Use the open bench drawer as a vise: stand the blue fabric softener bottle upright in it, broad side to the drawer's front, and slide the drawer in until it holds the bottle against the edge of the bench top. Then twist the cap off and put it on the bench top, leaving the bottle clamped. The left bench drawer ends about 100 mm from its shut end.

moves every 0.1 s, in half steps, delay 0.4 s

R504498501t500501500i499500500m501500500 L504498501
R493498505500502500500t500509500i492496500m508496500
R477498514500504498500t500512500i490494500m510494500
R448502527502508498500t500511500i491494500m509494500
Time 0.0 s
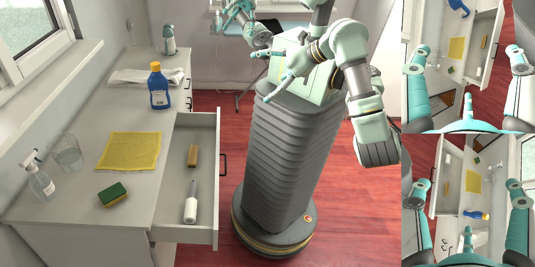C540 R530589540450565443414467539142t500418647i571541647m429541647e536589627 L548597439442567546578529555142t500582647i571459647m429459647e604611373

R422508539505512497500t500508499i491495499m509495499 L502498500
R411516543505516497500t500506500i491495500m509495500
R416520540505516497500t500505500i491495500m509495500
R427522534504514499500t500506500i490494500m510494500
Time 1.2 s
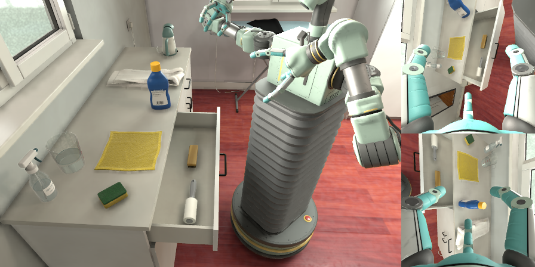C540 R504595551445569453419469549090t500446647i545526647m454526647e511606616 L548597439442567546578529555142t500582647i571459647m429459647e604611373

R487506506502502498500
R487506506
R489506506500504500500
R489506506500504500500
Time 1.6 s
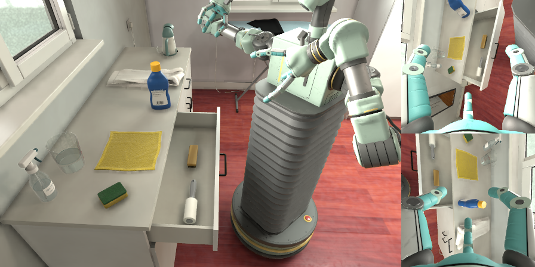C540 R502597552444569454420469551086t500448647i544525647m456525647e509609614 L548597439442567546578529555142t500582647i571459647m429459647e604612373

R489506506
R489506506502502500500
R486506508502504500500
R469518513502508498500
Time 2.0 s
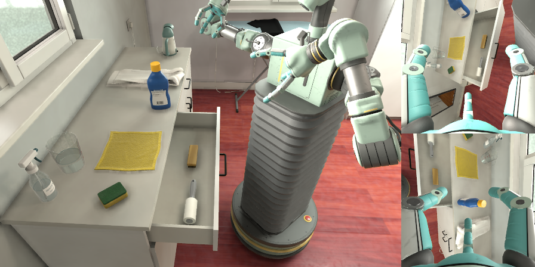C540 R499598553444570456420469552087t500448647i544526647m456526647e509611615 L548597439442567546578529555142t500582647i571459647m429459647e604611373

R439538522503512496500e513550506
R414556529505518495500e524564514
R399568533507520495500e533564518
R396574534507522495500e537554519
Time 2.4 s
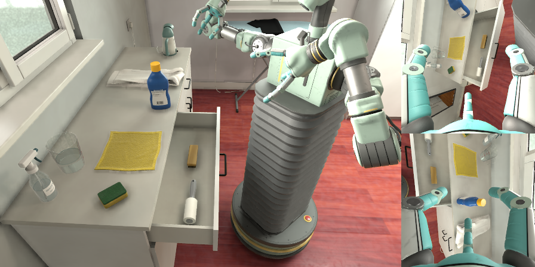C540 R496600554443571457421469553087t500448647i544526647m456526647e510614615 L548597439442567546578529555142t500582647i571459647m429459647e604611373

R397574532507522495500e535542518
R397574530505522495500e533528518
R397574528505520495500
R400574527505520495500
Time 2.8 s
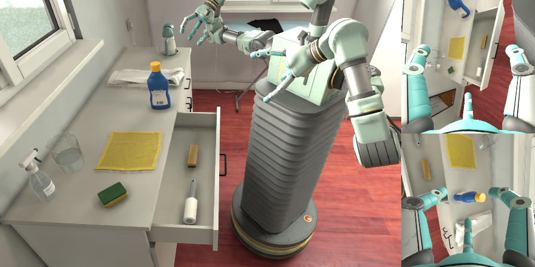C540 R481609559442573465426469560087t500448647i544526647m456526647e513623617 L548597439442567546578529555142t500582647i571459647m429459647e604611373

R402570525507520497500
R415560523507518497500
R434546519504514499500
R459528511
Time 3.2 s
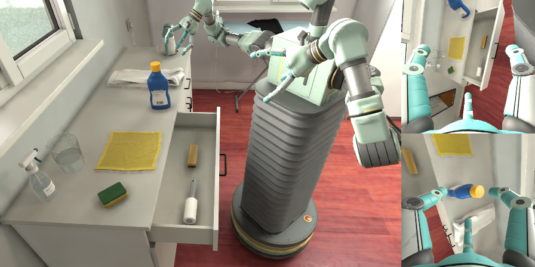C540 R462623565441577475433470568087t500448647i544526647m456526647e519629621 L548597439442567546578529555142t500582647i571459647m429459647e604611373

R483512503500504500500
hold
R502496498
hold
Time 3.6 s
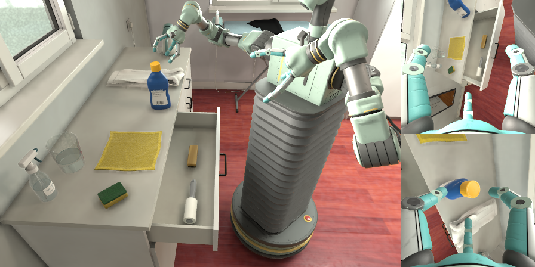C540 R447634569441579484439469573087t500448647i544526647m456526647e519630620 L548597439442567546578529555142t500582647i571459647m429459647e604611373

hold
R494508497t500505500i496498500m504498500
R487520494
R476536488t500505500i496497500m504498500
R468544486t500505500i496497500m504497500
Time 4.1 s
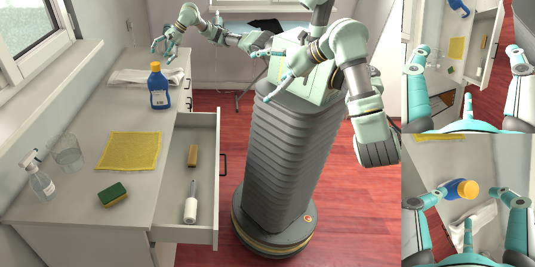C540 R446635570441579484440469574087t500448647i544526647m456526647e519630620 L548597439442567546578529555142t500582647i571459647m429459647e604611373

R466546486t500505500i496497500m504497500
R470540488502500502500t500505500i496498500m504497500
R475532491t500505500i495498500m504498500
R483524495t500505500i495498500m505498500
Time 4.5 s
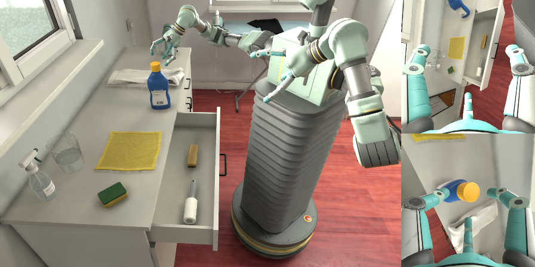C540 R443638569441579484440469574079t500453647i541524647m459524647e518631620 L548597439442567546578529555142t500582647i571459647m429459647e604611373

R491514496t500505500i496498500m505498500
Rt500505500i496497500m504498500
Rt500506500i496497500m504497500
Rt500506500i496497500m504497500
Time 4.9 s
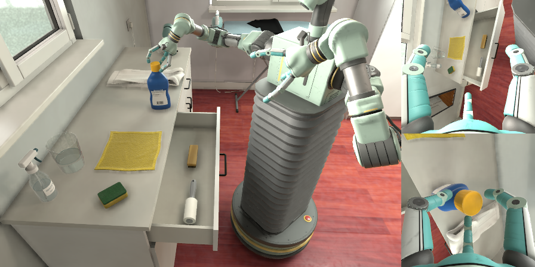C540 R437646566440579485440469574068t500459647i537521647m463521647e517632619 L548597439442567546578529555142t500582647i571459647m429459647e604611373

Rt500506500i495498500m504497500
Rt500500499i495498500m501500500
Rt500509497i490495497m510494497
Rt500525489i472483485m530482485
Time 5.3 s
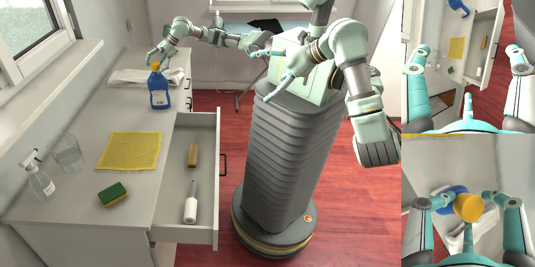C540 R436648566440579485440468574056t500465647i532518647m468518647e517632619 L548597439442567546578529555142t500582647i571459647m429459647e604611373

Rt500539479i458475469m544474468
Rt500541476i456474464m547472463
Ri458475465m546471463
R504494501500500502500i458475466
Rm545470463
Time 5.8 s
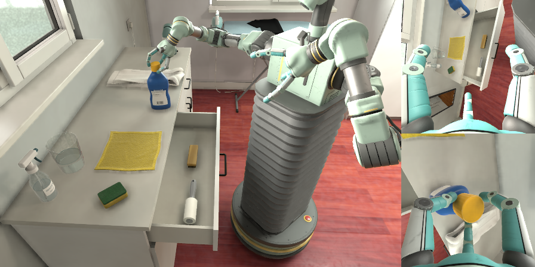C540 R436648566440579485440469574048t500468646i527516646m471517646e517632619 L548597439442567546578529555142t500582647i571459647m429459647e604611373

R504486501 L501508496502498500500t500492500i493504500m507504500
R504468499 L497524491504492499500t500488500i489506500m511506500
R513454484500492502500 L493552482507484495500t500489500i490506500m510506500
R530444457500482502500i460476467m545470463 L489580472509476494500t500492500i491505500m509505500
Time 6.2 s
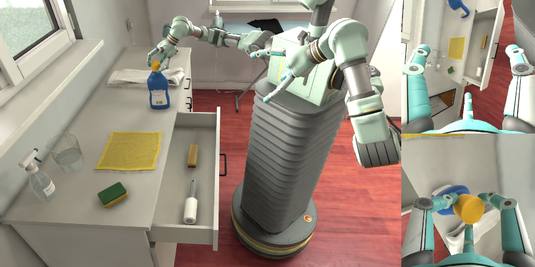C540 R436648566441579485440469574045t500470645i524515645m472519646e517631619 L548597439442567546578529555142t500582647i571459647m429459647e604611373

R553450430502470502500 L484606463514470492500t500494500i490506500m510506500
R567464410502460500500i461477469 L481618458516466491500t500495500i490506500m510506500e545606500
R572478403502456500500 L479622458516466491500t500494500i491505500m509505500e543608508
R571490401500454498500 L477622459516466489500t500493500i490506500m510506500
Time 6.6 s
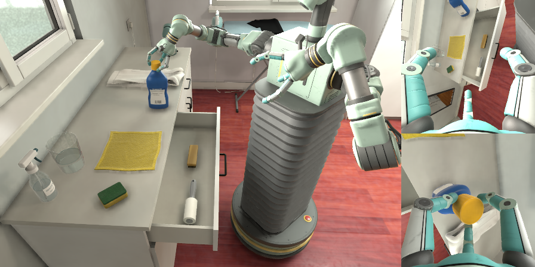C540 R436646566441579484439469573044t500470645i523514645m471517646e516630618 L547601438441567545576527559125t500571647i561465647m439465647e605615372

R569494401500454500500i463476470m546471462 L476624461516464489500t500492500i490506500m510506500
R569494401500452498500 L476624461516464489500t500492500i490506500m510506500
R569492401500452500500 L477624459516464491500t500492500i491505500m509505500e548592527
R571492399502454498500 L477624457516464491500t500491500i496502500m504502500e543590532
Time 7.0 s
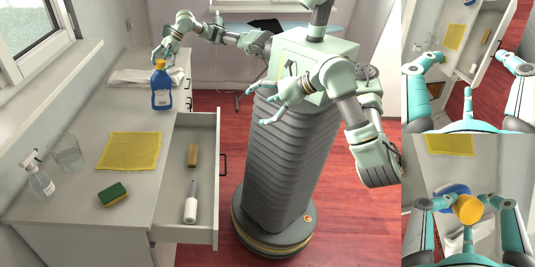C540 R445640552445580474426468559044t500470645i522514644m470517646e514626617 L543620431437566540565517574103t500563647i550471647m450471647e613632372

R571492399502454498500 L477624457516464491500t500492500i496502500m504502500e540586536
R571492399502454498500 L477624459516464491500t500493500i499501500m501501500e536578539
R569492399500454498500 L477624459516464491500t500490498i485509496m515509496e531574542
R569494399500454498500 L477624459516464489500t500497500i499501500m501501500e524572545
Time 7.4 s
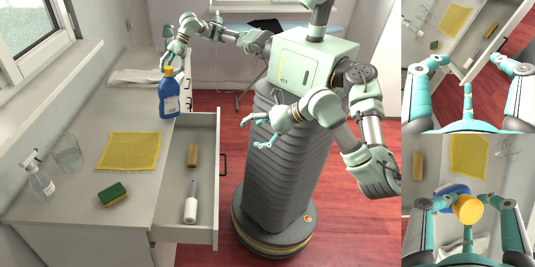C540 R456640534456580460412469535044t500470645i522514644m471517646e510621615 L538643424434567533548505587078t500553647i538478647m462478647e622648375

R569494399500454498500 L477624459516464489500t500491498i491505497m509505497e518568548
R569492399500454498500i463476471m546470461 L475622459516464491500t500500501i506496501m494496501e512564549
R567492398500452500500 L475624459514464490500e507562552
R567492396500452500500 L475622459514464490500e499560553
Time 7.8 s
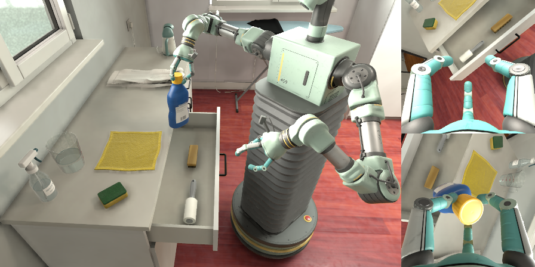C540 R468640516469582451405469510044t500470645i522514644m471517646e505608611 L533665417432568525529493596063t500543647i533481646m467481646e629662382

R567504400500454500500t499540477i464476472 L477622459516464489500t500501500e492556555
R564524406500456498500 L477622459516464491500
R556550425500462498500 L476622461516464491500
R542576449498470498500 L476618463514466490500
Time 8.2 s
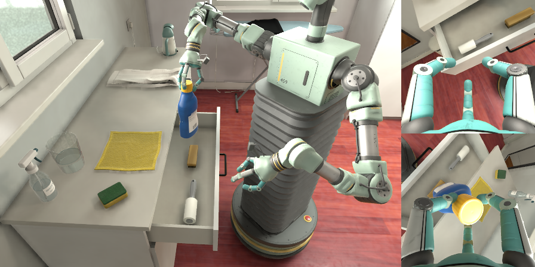C540 R480641498484582446406470483044t500469645i522514644m470516646e498592600 L528687409432571517507483598059t500539647i532482646m468482646e632674390

R529592473498480500500e469516444 L479600468512470492500
R518600491498488500500t499540477i465476473e477514449 L484574477509476494500
R514590500500492500500e482506454 L492546486505484495500
R512572502500494500500e485502459 L497520493502492498500
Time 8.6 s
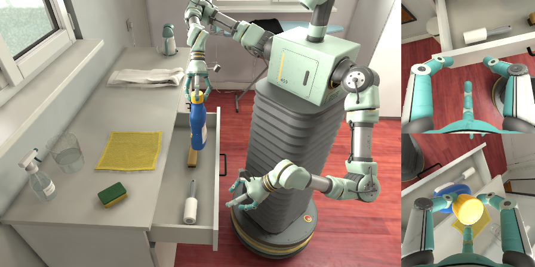C540 R491645481499583444414471458044t500469646i522514644m470516646e491583584 L523709402433574510485473595064t500540647i534480646m466480646e631683399

R510544502e491498468
R506518501 L502498498
Rt499540477i466476474m547470460
hold
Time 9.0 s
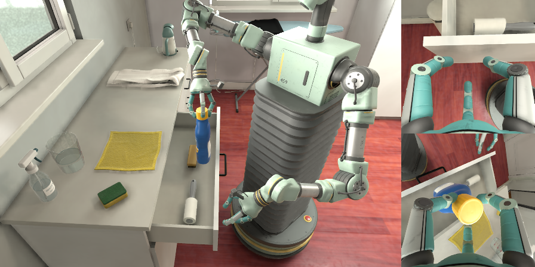C540 R495662478505583444418472450044t500469646i523514644m471516646e486585575 L520724397436577505469468590064t500540647i534480646m466480646e627688406

hold
hold
Rt499540476i466477475
hold
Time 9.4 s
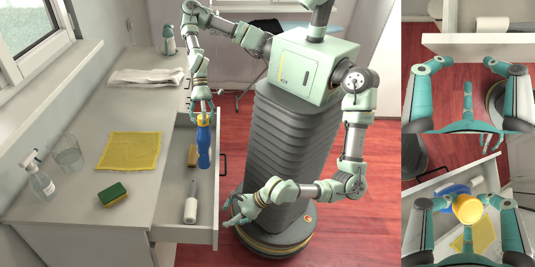C540 R496669478506583444419472449044t500469646i523513644m471516646e485585571 L520725397436576504468468589064t500540647i534480646m466480646e627689406

R508490499 L504494499
L506494499
Rt499540477i467477476m546469459
L504496501
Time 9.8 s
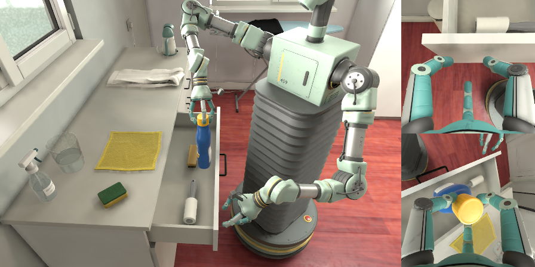C540 R496669478506583444419472449044t500469646i523513644m471516646e485585571 L520725397436576504468468589064t500540647i534480646m466480646e627688406

hold
hold
R510508502502500500500 Lt500493500i495503500m505503500
R514526500t499540476i468477477m547469458e491506472 Lt500488500i490506500m510506500
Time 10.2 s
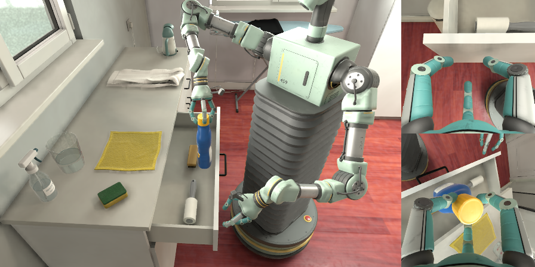C540 R496669478506583444419472449044t500469646i523513644m471516646e485585571 L520725396436577504468468589064t500540647i534480646m466480646e627688406

R522548500504500503500e483518458 Lt500488500i490506500m510506500
R525560498506500503500e480526452 Lt500489500i490506500m510506500
R525566498e478538453 Lt500495498i494503498m506503498
R522564500504500501500t499540477i468478478e480546462 Lt500482492i479512489m521512489
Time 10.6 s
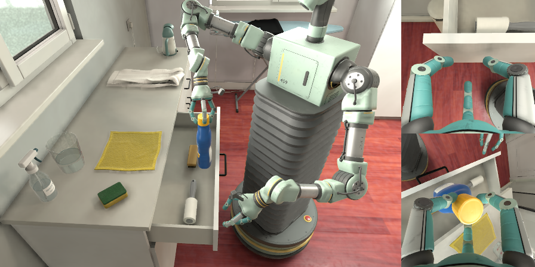C540 R496669478506583445419472449044t500469646i523513644m471516646e485585571 L520725396436577504468468589062t500539647i534480646m467480646e627688406

R518556501e484534465 Lt500497499i497502499m503502499
R512546502e489516459 Lt500486495i483510492m517510492
R508534503t499540477i468478479e496502457 Lt500507505i508496506m492496506
R506524503t499540476e497490459 Lt500494498i492505497m508505497
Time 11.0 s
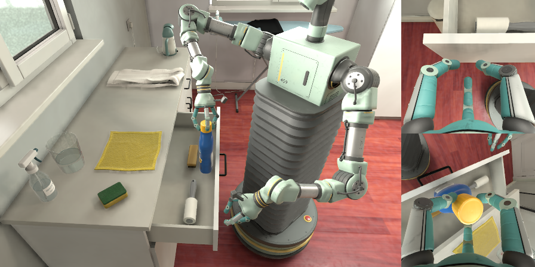C540 R500679477505585447419472448044t500469646i523513644m471516646e482589564 L520725396436576504468468589034t500525646i522487646m478487646e627688406

Rt499540476i469479479e501492472 Lt500509504i511494506m489494506
Rt499540477
Rt499540477m545468458
hold
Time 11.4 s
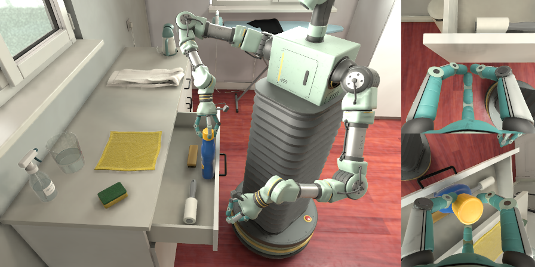C540 R502689477505585448419473448044t500469646i523513644m471516646e479594559 L520725396436576504468468589007t500513643i509495641m491495641e627688406

R502498500
R502502498t499535482i472481483m541470466
Rt499530487i481486491m536474478
Rt499506502i501499504m511490499
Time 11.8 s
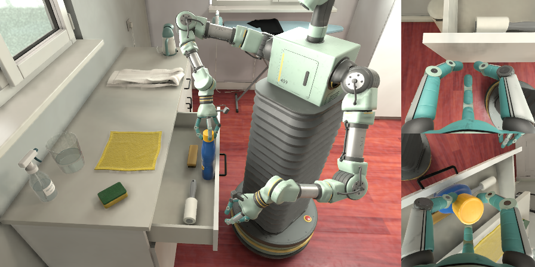C540 R502691477505585448419473448044t500469646i524513645m472517646e480593556 L520725396436576504468468589026t500522646i518490647m482490647e627688406

Rt499472507i529517507m483506506
Rt500456503i541526502m463518503
Ri534522498m463520500
Rt500475495i523515494m474516496
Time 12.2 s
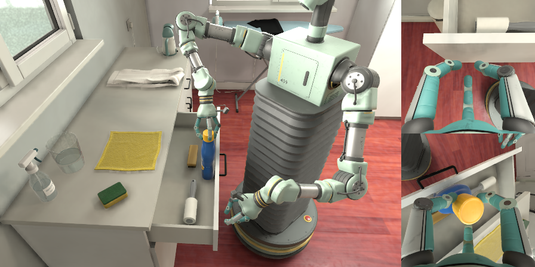C540 R502691477505585448419473448045t500469646i524513645m472517646e479593556 L520725396436576504468468589029t500522647i520489647m481489647e627688406

Rt500487496i511507496m486509496
R504496503t500492497m492505497
Rt500496498
Rt500498499
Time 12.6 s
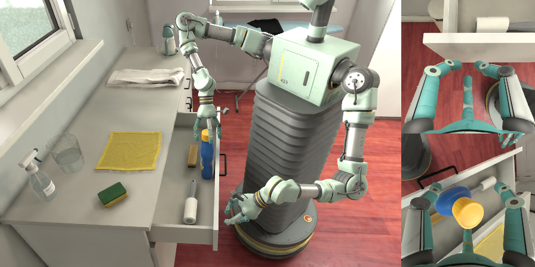C540 R502692477505585448419473448120t500430651i560534651m443532651e479594556 L520725396436576504468468589029t500522647i520489647m481489647e627688406

R502494500t500506500i496498500m504498500 L500498500t500495500i495503500m505503500
R502480502t500514500i490494500m510494500 L489498502
R501462504m510494500 L477498504t500495500i495503500m505503500
R503440507t500509499i492495499m509495499 L464498508t500495500i495503500m505503500
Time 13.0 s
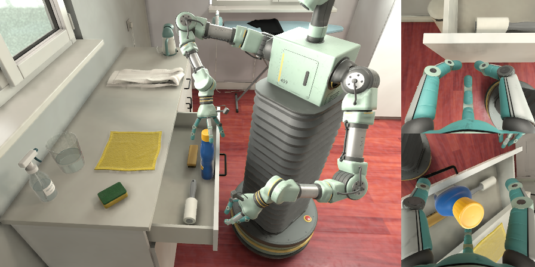C540 R502692477505585448419473448142t500417647i571541647m430540647e479594556 L520725396436576504468468589029t500522647i520489647m481489647e627688406

R499430508502500500500t500506500i492495500m509495500 L460498507t500495500i495503500m505503500e456486494
R484428507508502499500t500505500i491495500m510495500e538390470 L460498507t500495500i495503500m505503500
R466438506516506499500t500505500i490495500m510494500e547378441 L463498504t500495500i494503499m506503499
R453460504520510500500t500506500i491495500m510494500e547394421 L461498503t500496500i495503499m506503499e456486496
